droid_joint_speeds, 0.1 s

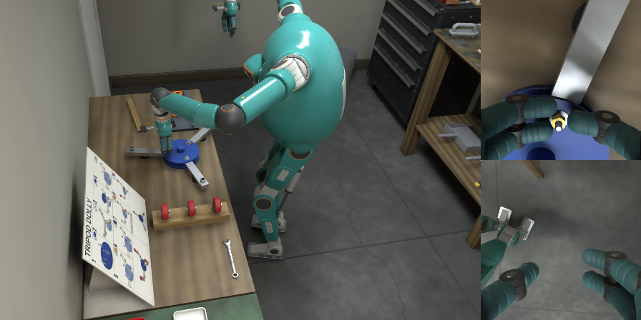R joints 70 97 -41 131 -69 96 -62, 307 -310 210, 0 0 -100, 47 -88 0, 40, tips 0 -29 145, 12 28 146, -12 28 146. L joints 63 79 -60 99 -91 81 -30, 447 377 38, -1 -1 -100, 44 -90 0, 9, tips 0 14 129, 12 -11 130, -12 -14 131. Torso joints 483. Base. Camera 46 1694 1187, 6 -75 -66, -99 -13 5

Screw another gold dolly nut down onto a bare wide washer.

[0.01, -0.01, 0.00, 0.00, 0.00, 0.00, 0.01, 0.69, 0.000, 0.000, 0.000, 0.000, 0.000, 0.000, 0.000, 0.000, 0.000, -0.05, 0.02, 0.05, 0.01, 0.00, 0.02, 1.94, 0.93, 0.000, 0.000, 0.000, 0.000, 0.000, 0.000, 0.000, 0.000, 0.000, 0.000, 0.000, 0.000, 0.00]
